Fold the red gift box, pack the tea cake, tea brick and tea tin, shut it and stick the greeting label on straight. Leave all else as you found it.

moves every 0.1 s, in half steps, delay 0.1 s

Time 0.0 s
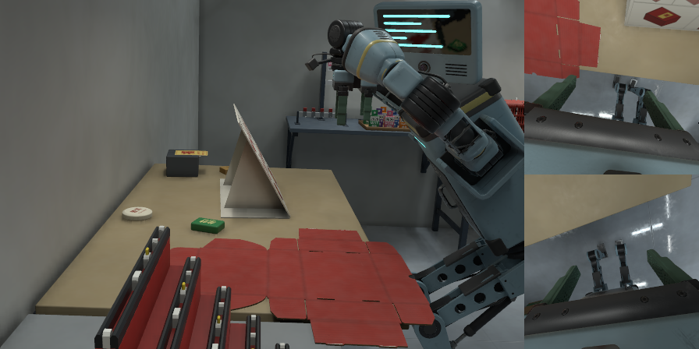C514 R587562700500600500508500600110e594530774 L553554610500600500509500600110e593534555

hold
R500494500 L500494500
R503480500e506480500 L503478500e504480501
R503462500e508462499 L503462500e506462502
R503452500e510454498 L503450500e507452504
R500452500e508458496 L500452500e506456505
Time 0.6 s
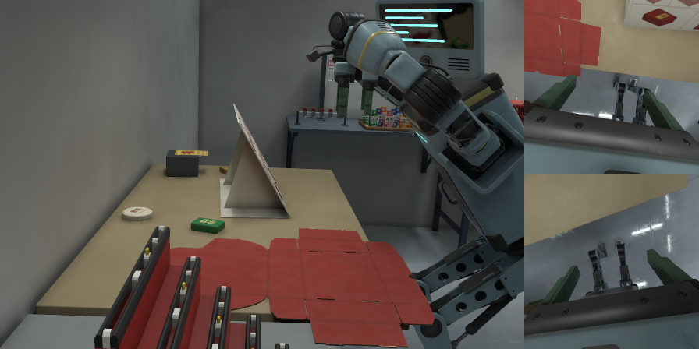C514 R587556700500600500508500600110e595526774 L554547610500600500509500600110e594530555

R497460500e507462498 L497460500e505462504
R497468500e506466500 L497470500e504466501
R497482500e503474503 L497482500e504472498
L497496500
hold
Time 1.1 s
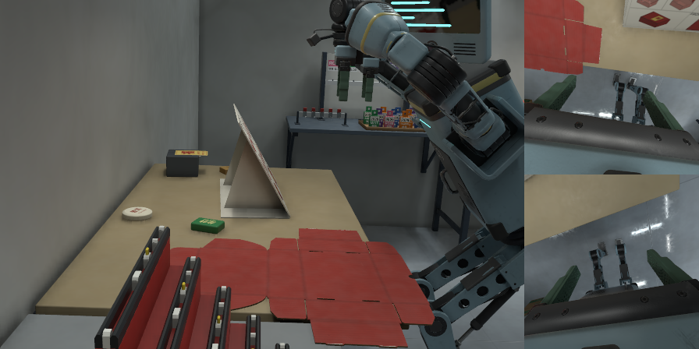C514 R587548700500600500508500600110e597516774 L553539610500600500509500600110e595519556

hold
hold
hold
hold
B500502500
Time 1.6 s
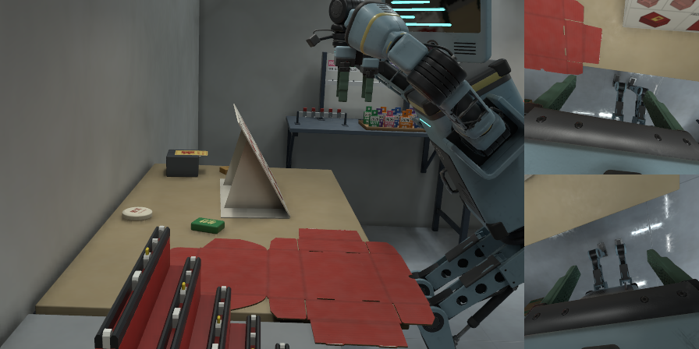C514 R587548700500600500508500600110e597516774 L553539610500600500509500600110e595519556

B499505500
B499507501
B498510501
B498512501
B498514501
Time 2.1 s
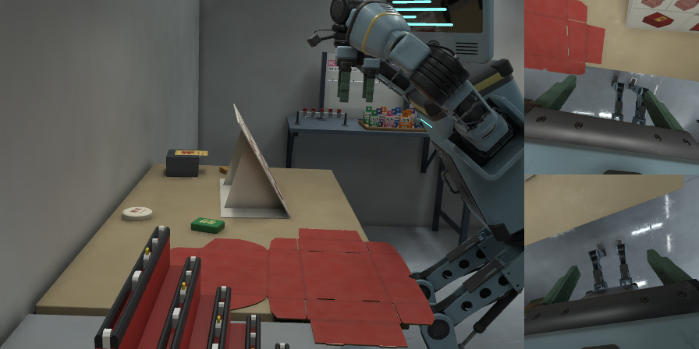C514 R587548696500600500508500600110e597516771 L553539607500600500509500600110e596519553

B497516501
B496518501
B496520501
B496523502
B496525502
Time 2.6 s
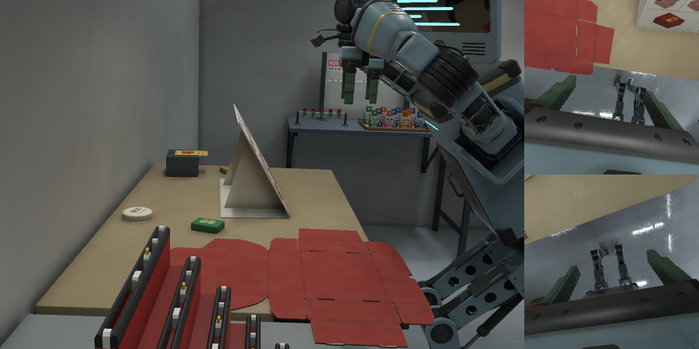C514 R588548686500600500508500600110e598516761 L555539596500600500509500600110e597519543

B496526502
B495528502
B495530502
B495531502
B494533502
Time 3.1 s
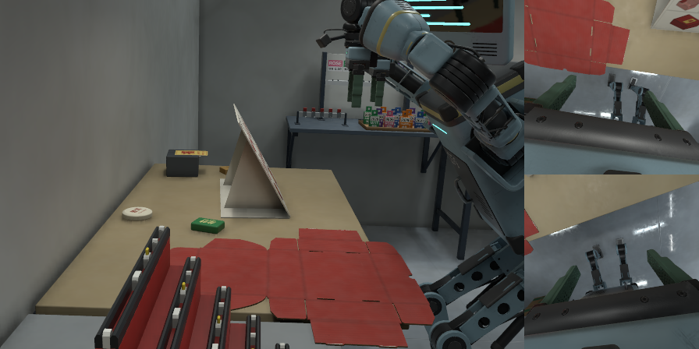C514 R589548670500600500507500600110e598516745 L556539580500600500508500600110e599519528

L500500500 B494534503
B494535503
B494536503
B493537502
B493538503
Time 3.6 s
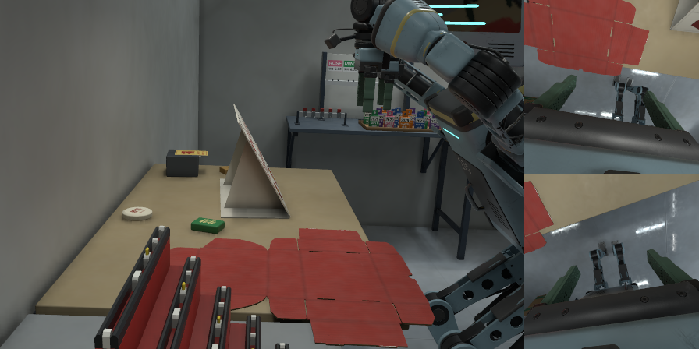C514 R591548649500600500506500600110e599516726 L559539559500600500507500600110e602519508

B493539503
B493540503
B493540503
B494540503
B493540503
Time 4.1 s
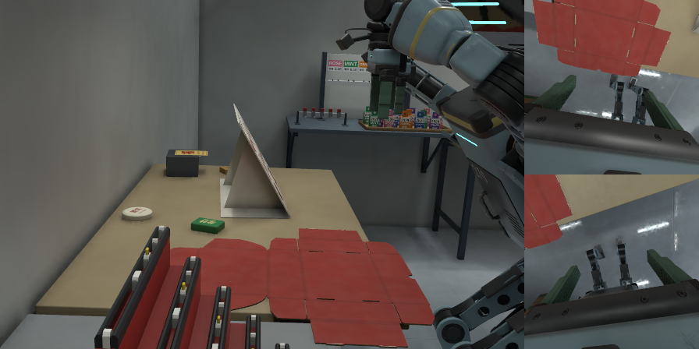C514 R593548626500600500505500600110e600516703 L562539536500600500506500600110e606519485

B493539503
B493540503
B493540503
B493539502
B494538502
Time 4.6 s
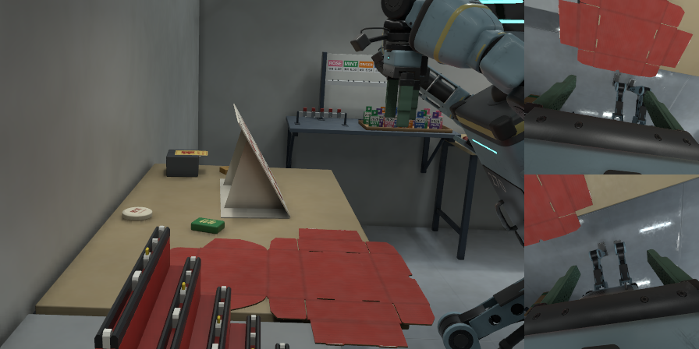C514 R595548603500600500504500600110e602516680 L566539512500600500505500600110e610519462

B494537503
B494537503
B493536503
B494535502
B494533502
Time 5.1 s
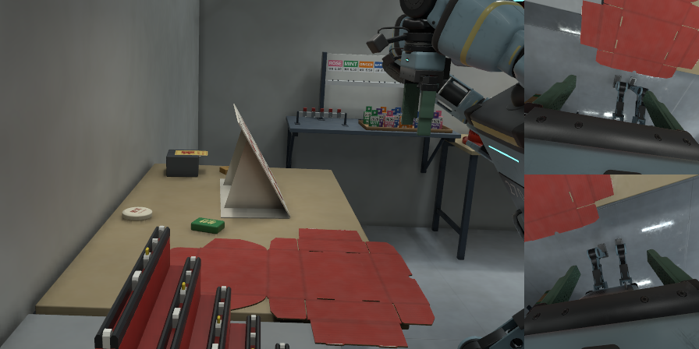C514 R598548582500600500503500600110e603516659 L569539491500600500504500600110e614519441

B494532502
B495530503
B495529502
B495527502
B496525502
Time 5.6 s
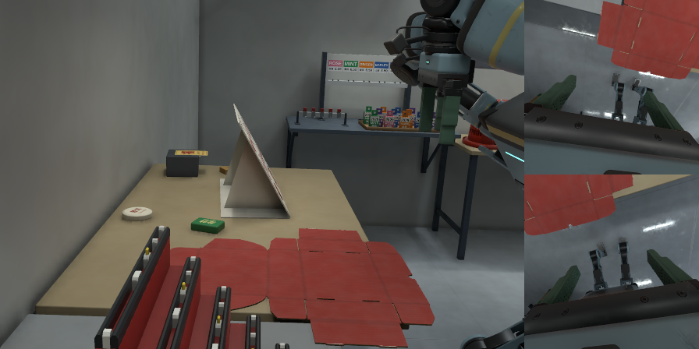C514 R600548565500600500502500600110e605516641 L572539473500600500503500600110e617519423

B496523502
B496521501
B497519501
B497517501
B497515501
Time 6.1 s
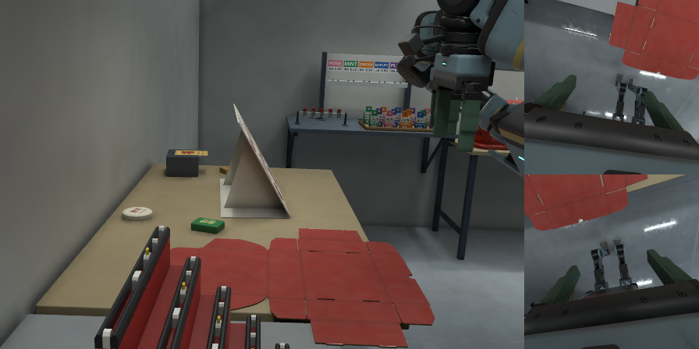C514 R601548552500600500501500600110e606516628 L574539461500600500502500600110e620519410

B498513501
B499510501
B499508501
B499506501
hold
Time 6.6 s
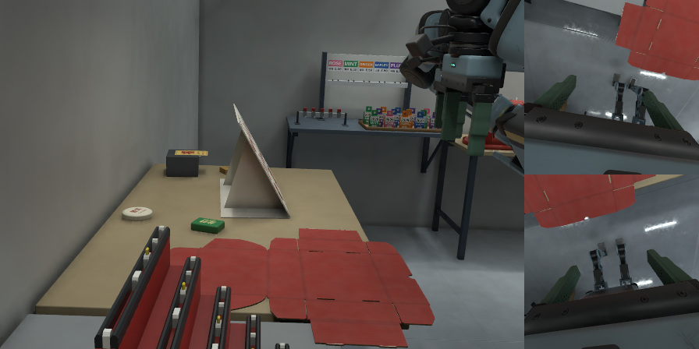C514 R602548546500600500501500600110e607516621 L575539454500600500502500600110e621519403

hold
hold
hold
hold
R479510509 L495524509512492495494
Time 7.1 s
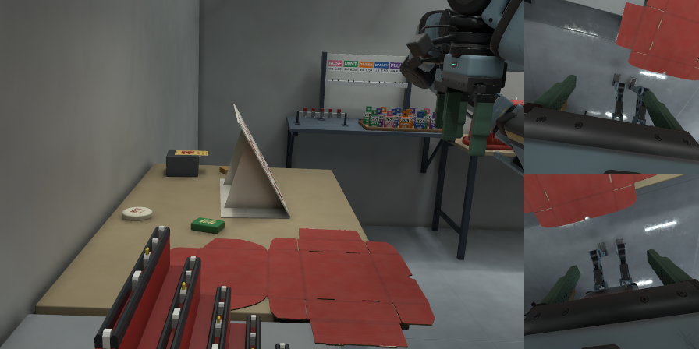C514 R602548546500600500501500600110e607516620 L575539454500600500502500600110e621519403

R458522522497502497500 L486550522525482489485
R448534524487516484500 L476574532535472483500
R451538521476530472500 L475586539545462478489
R467536511465542458500 L474594546553452474500e506564468
R480530502459554447500e511570559 L472596552557444470491e513568466
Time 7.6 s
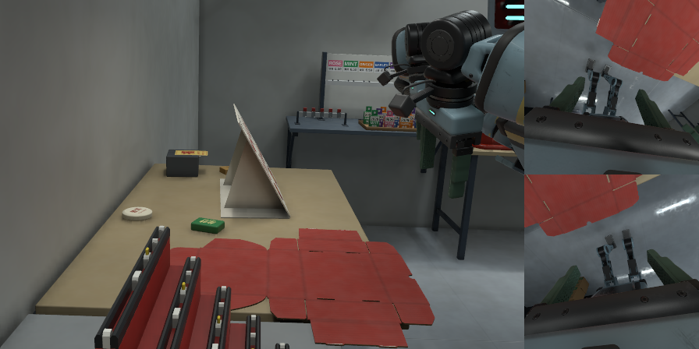C514 R591555551514598486517512598110e605525627 L571556462511594531475472593084e620530398

R484524494457558440500e516570555 L472590552558436462500e516574466
R484520491459556437500e519570552 L469580549558432460492e524570468
R480516486460556435500 L466572547555430460500e526560472
R477508481462554434500 L464564543550430459493
R473502477463552429500 L463560537549428455500
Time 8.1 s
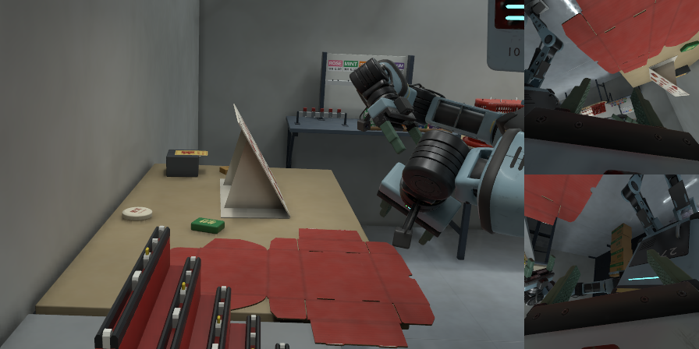C514 R586561548542564435574517565110e610544641 L562579476504561579417457537061e624547390

R469498471463550429500 L460556535547428453493
R464498465464548428500e517560517 L463554534543426452500
R460496461464546425500e515554513 L469554537541426451494
R458498454465542423500 L478548542537430453500
R453506447468542420500 L485548545533432452495
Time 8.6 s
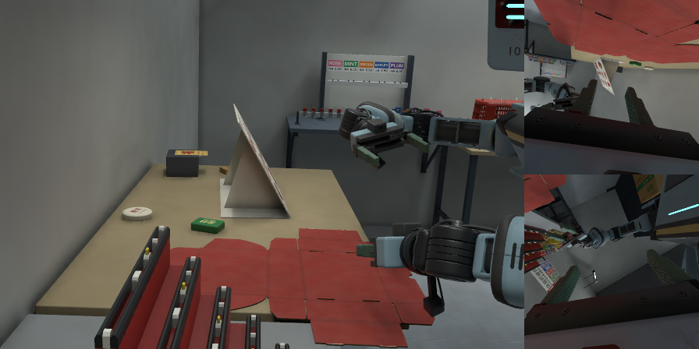C514 R576560539529508405592471526110e614561647 L553594486466533588407501463047e629559387

R449510449473540420500 L488538539527432452500
R445520456478540418500 L488538529524432450497e446456536
R440532462480542415500 L490538518522426446500e441466545
R438542468484540416500 L497542510519424443496e436466551
R438554474492538417500 L504530511518424442500
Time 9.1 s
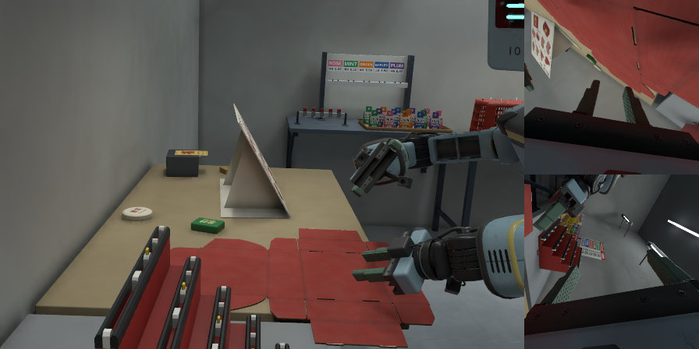C514 R562565528488479403558419510110e615578644 L551604494434538565453546425039e618552394

R440564481500538413500 L514524517516424440494
R449560486505538413500 L529508525515428442500
R457562489511536412500 L547504532512430439492
R455570494520532415500e461454475 L566504540509436437500e448460590
R452580501527528415500 L583508547509440434490e456468589
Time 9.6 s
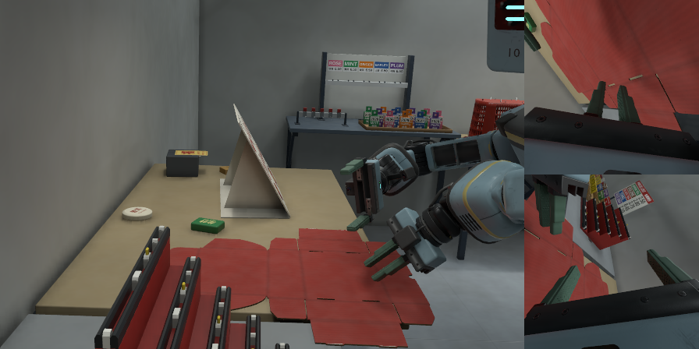C514 R547583523446513417474403502110e612583639 L559610500437575520546557432021e601543414

R454586505527524418500 L595512554506438431500
R458584509527520421500 L603512558505438429496
R465572510525516421500 L591504556505442436500
R475558508520516423500 L571502549504446449495
R481534504515514426500 L553500542502454460500e485508545
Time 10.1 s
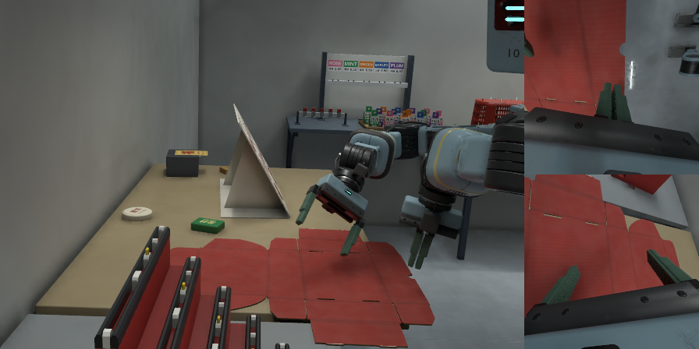C514 R535605526464569437414449494110e599567627 L584611514486599500596514476000e591540436

R486512501508512431500 L538498532500464472500e490508533
R488492498502510444500 L519498518500480484500e495506512
R490488497501508459500 L508502506
R491486498500504479500
R498494499499502492500 L500498500
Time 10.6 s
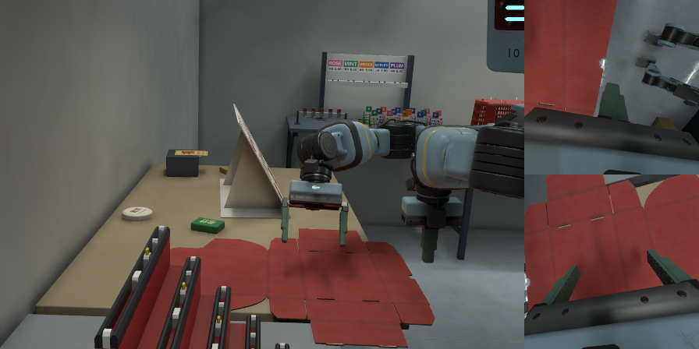C514 R532606525499582442400499501110e591564610 L591611519504600499600496498000e589542444

hold
hold
R499528502 L500522500
R500554503502500501500 L500544500
R502564501 L500550500501498498500
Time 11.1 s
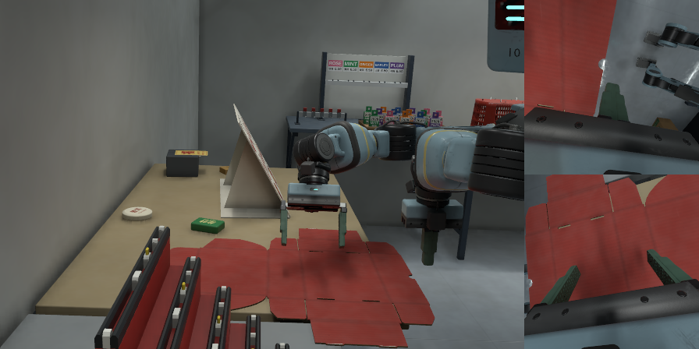C514 R532609526500582442400501501110e591565608 L591614519504600499600496497000e589543444

R502556501500498503500 L500544500
R502544501 L498534499502500501500
R500528500e501508496 L499524502
R500522497 L497516500
R501524496 L493512499
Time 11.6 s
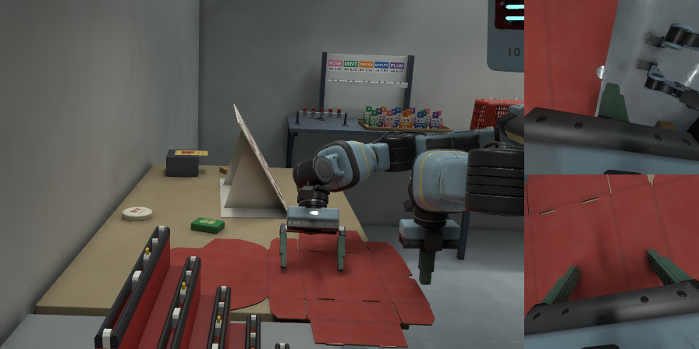C514 R532621526499582442400499500110e592572608 L591624520504600500600496498000e588549444

R501532493 L484508500
R499538492 L479502500
L480500499
L480498499
L480494499
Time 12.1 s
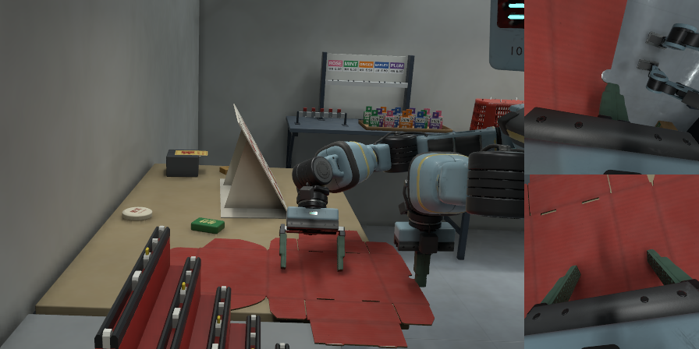C514 R532621526500581441400500500110e592572606 L589625520505600500600495498000e587550444

L482488500
L482484500
R505538491 L482484500
L479482500501498508500e503478497
L479480500501498511500e503472500
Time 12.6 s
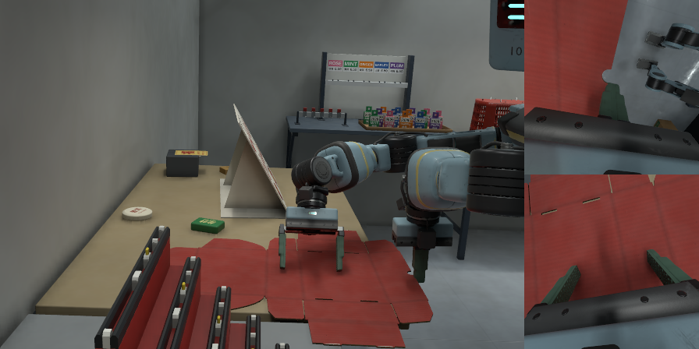C514 R532621525500581441400500500110e592572606 L587622519505600500600495498000e588549444

L479480500500500516500
L476480501500500521500
L473476501502498525500
L470474501502498528500
L463472500501498530500
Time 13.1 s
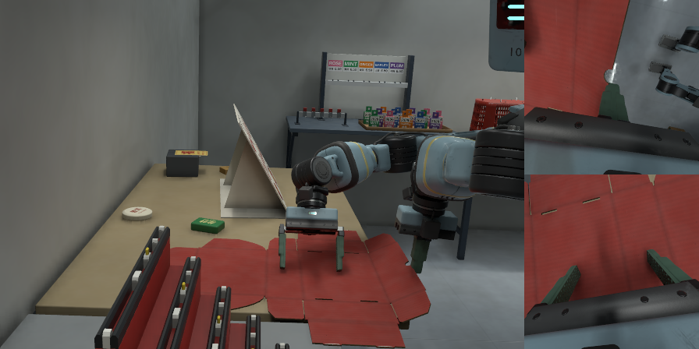C514 R532621525500581441400500500110e592573606 L585617519489599500599510498000e588543444

L459472499501500527500
L451474496500500518500
L447478492501498508500
L442484485501498498500
L442492482500498487500
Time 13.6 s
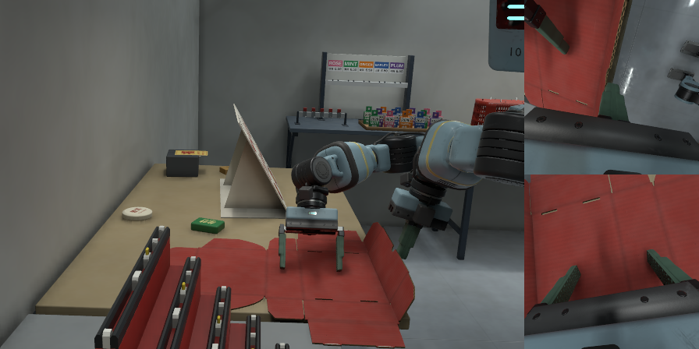C514 R532621525500581441400500500110e592573606 L575609519475597501597525498000e590538443

R505538494504500501500 L445500482500500482500e500508494
L446508483498500480500
L452518486498498480500
L458526488498498480500
L467530490499498483500
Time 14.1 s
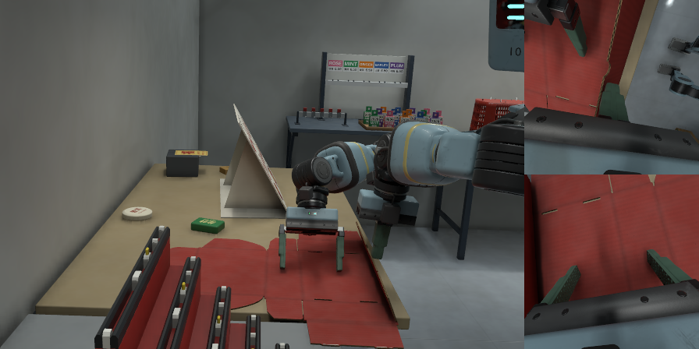C514 R532621525499581441400500501110e592572606 L563610517492600501600508498000e589541442

L474530491499498486500
L481524494
L488520495497500497500
L491516495
hold
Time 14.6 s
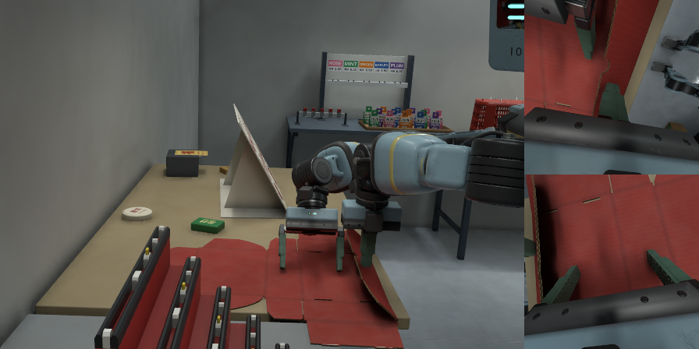C514 R532621525500581441400500501110e592572606 L559614517500600501600500498000e588546445

hold
hold
hold
L495512496
hold
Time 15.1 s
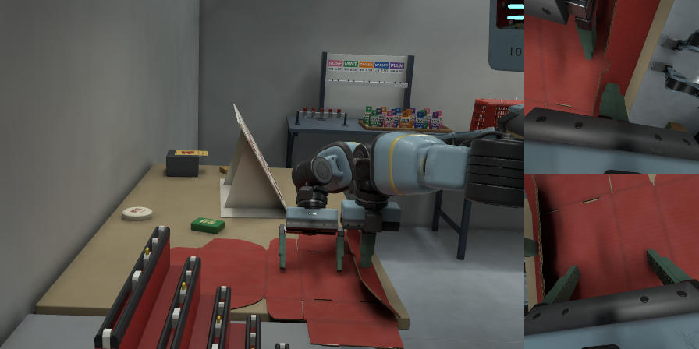C514 R532621525500581441400500501110e592572606 L558614517500600501600500498000e588546446

hold
hold
L514492496499500504500
L535472496499500507510
L554456495500500513508e513456475
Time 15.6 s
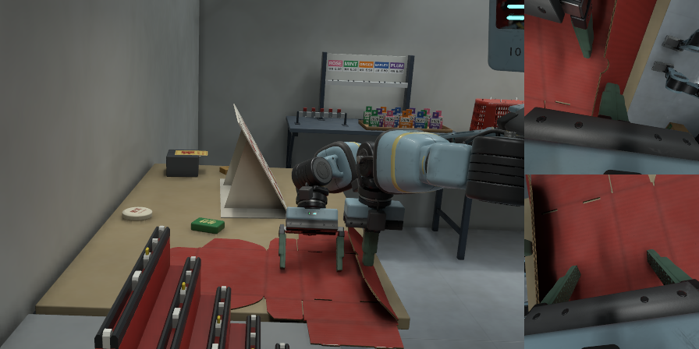C514 R532621525500581441400500501110e592572606 L561612516498600500600502498000e588545445

L563450490500500518514e519448469
L569464474501500524500e523454457
L567484455500500528510e527462447
L565504442498500533500
L557520436500500534500
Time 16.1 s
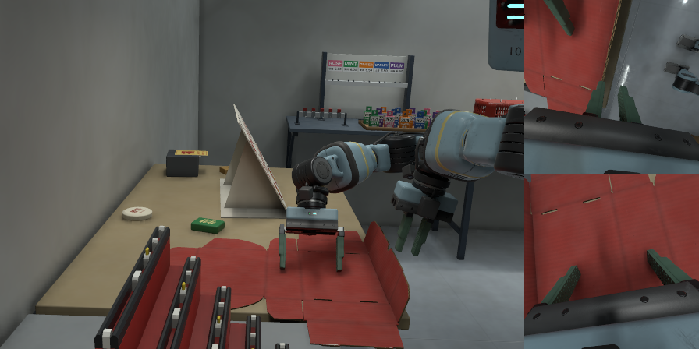C514 R532621525500581441400500501110e592572606 L578603509476597500597524498023e593534434

L537534429501500527500
L512546427500500518500
L487556426e527534437
L470558430499500502503e530534439
L468552442e527532449
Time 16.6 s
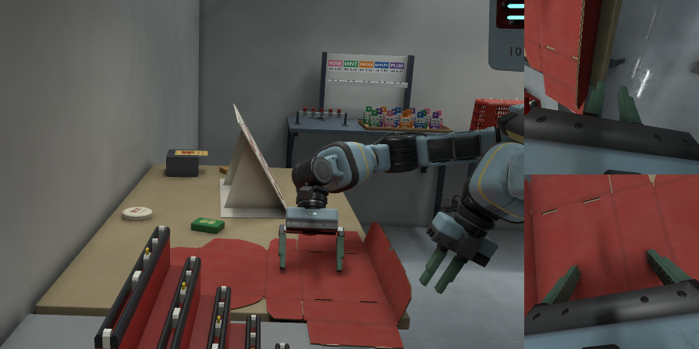C514 R532621525500581441400500501110e592572606 L584613491458591501591542498023e600538417

L470542451
L468516473
L464494490
L463486500
L468488504500500500510
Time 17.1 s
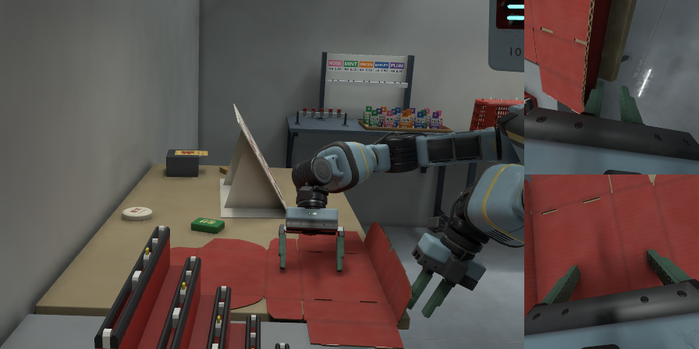C514 R532621525500581441400500501110e592572606 L574619481458591501591542498026e605543408

L472488508
L474490512500500500519
L478492520
L481494526500500500509
L484496534e479488534
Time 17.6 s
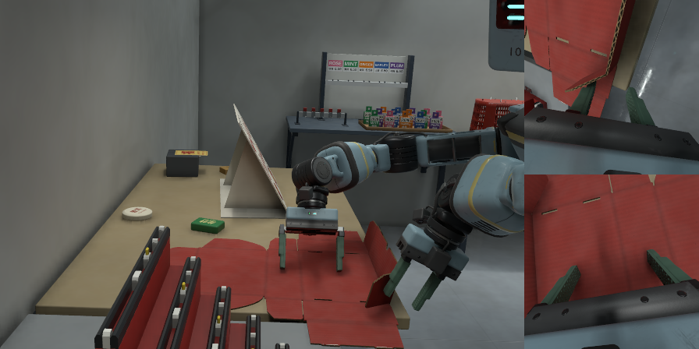C514 R532621525500581441400500501110e592572606 L568617485458591501591542498056e603541412

L488496539500500500503
L492498540
L495500540500500500493
L495502540
L498502540500500500485
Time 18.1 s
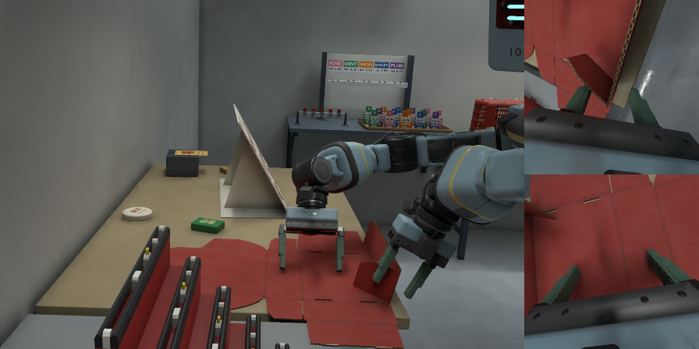C514 R532621525500581441400500501110e592572606 L567615496458591500591542498054e597539422

L502506538
L507508535501500498488
L510508529
L509506523500500500482
L506506515
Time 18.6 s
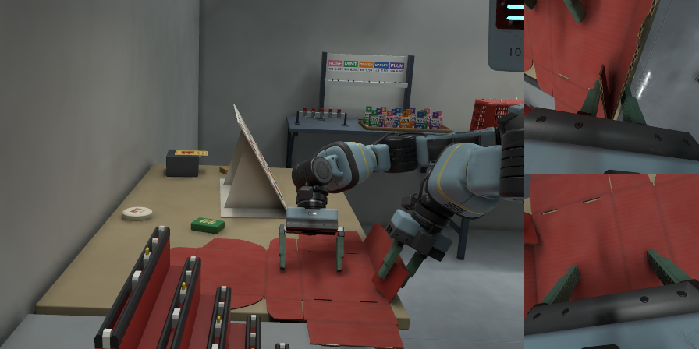C514 R532621525500581441400500501110e592572606 L569616505458591501591542499025e593540431

L502506513500502500492e496496515
L502506507
L505506507
L505506507
hold
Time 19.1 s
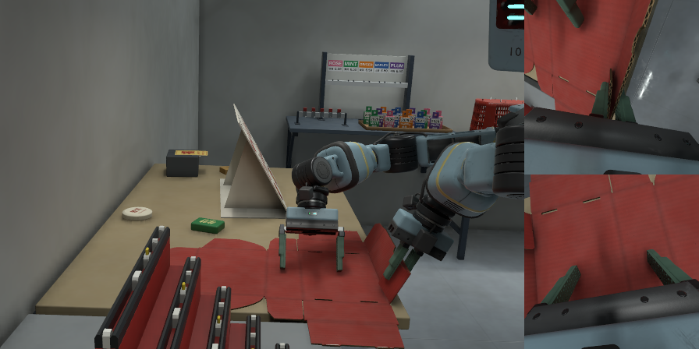C514 R532621525500581441400500501110e592572606 L569617506457590500590543499012e592540434

hold
L503506505501502496514
L505500507
R504538495 L513474503
L521444497501498498500
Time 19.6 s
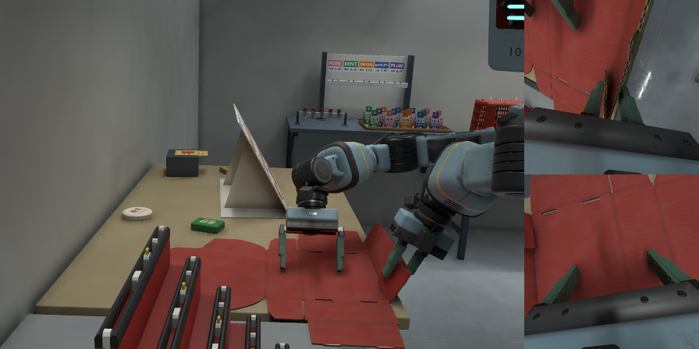C514 R532621525500581441400500501110e592572606 L571616508458591500591542498026e592540434

L517426486504490498500
L502422476508478496495e526456469
L465444460512462495500e524474465
L431470445516446493496e519500459
L418488439519442493500e515514460
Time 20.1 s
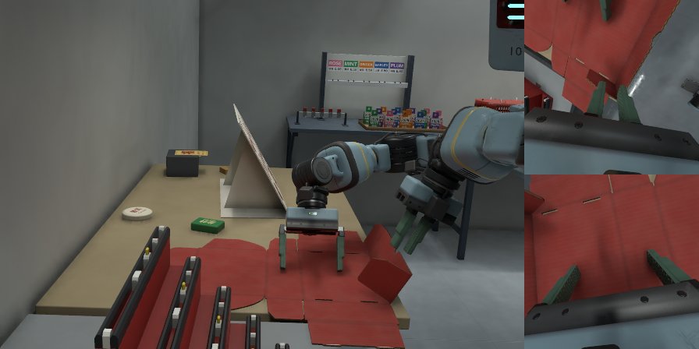C514 R532621525500581441400500501110e592572606 L569598501460592498589539521017e597531427

L415490439519440493496e512512471
L417500443518440494500
L417512446518442494497
L418526449518440494500
L421538451518440494500
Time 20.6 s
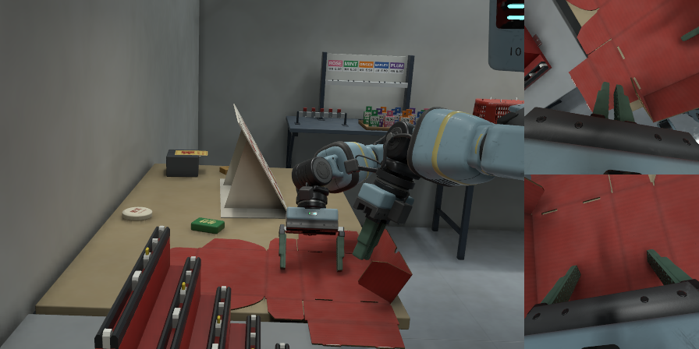C514 R532621525500581441400500501110e592572606 L547598486469595494564525572010e599536420

L422548455518442494500e488532508
L424552460518444494491e483534517
L430550465517448496500e483532520
L438546468515454497500
L450534476511464496500
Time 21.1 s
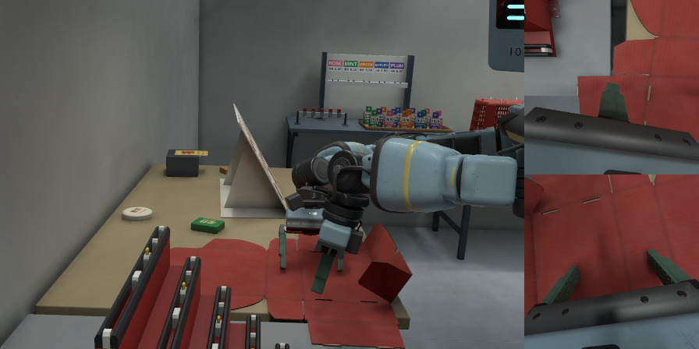C514 R532621525500581441400500501110e592572606 L527610475478597496519509598000e595545424

L463528482508472496500
L479516490506486500500
L490506497502496501500
hold
hold
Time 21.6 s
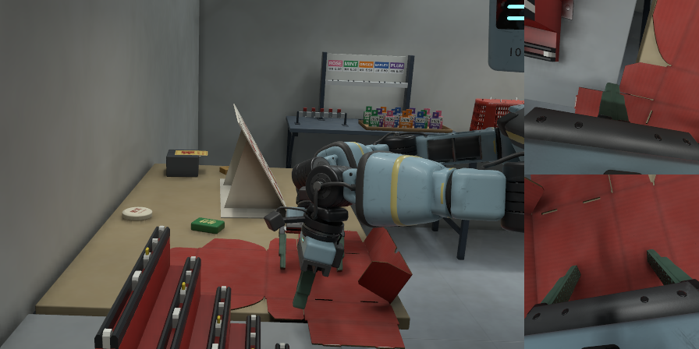C514 R532621525500581441400500501110e592573606 L521615472480598497502503600000e593550427

hold
hold
L496504499
L496506499
hold
L496504499
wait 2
